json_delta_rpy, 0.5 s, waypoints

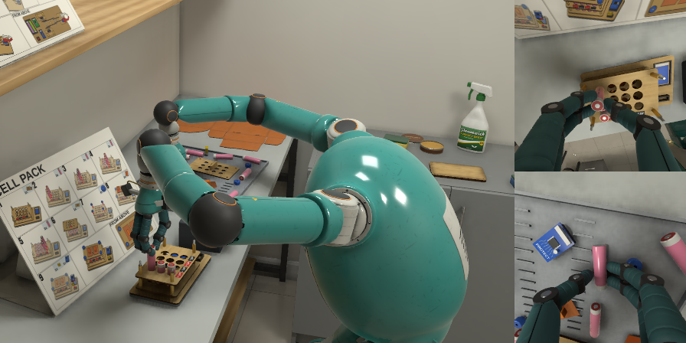R 571 -184 24, -9 0 -100, 99 10 -9, 19, tips 0 -19 146, 12 17 147, -12 17 147. L 466 273 113, 1 6 -100, -34 -94 -6, 8, tips 0 12 146, 12 -12 147, -12 -14 146. Base. Camera 28 1426 858, 17 -90 -41, -98 -21 6

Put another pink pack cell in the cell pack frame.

{"right": {"position": {"x": -0.2, "y": 0.1, "z": -1.8}, "rotation": {"roll": 0.0, "pitch": -0.1, "yaw": 0.0}, "grip": 0.00, "thumb": {"thumb_x": 0.0, "thumb_y": 10.6, "thumb_z": -2.8}, "index": {"index_x": 0.0, "index_y": -9.1, "index_z": -2.3}, "middle": {"middle_x": 0.0, "middle_y": -8.3, "middle_z": -2.0}}, "left": {"position": {"x": 0.0, "y": 0.0, "z": -26.0}, "rotation": {"roll": 0.9, "pitch": -0.3, "yaw": 0.1}, "grip": 0.00, "thumb": {"thumb_x": 0.0, "thumb_y": -8.5, "thumb_z": -3.2}, "index": {"index_x": 0.0, "index_y": 8.5, "index_z": -2.7}, "middle": {"middle_x": 0.0, "middle_y": 6.1, "middle_z": -2.0}}, "base": {"forward": 0.1, "left": 0.2, "turn_left": 0.0}}
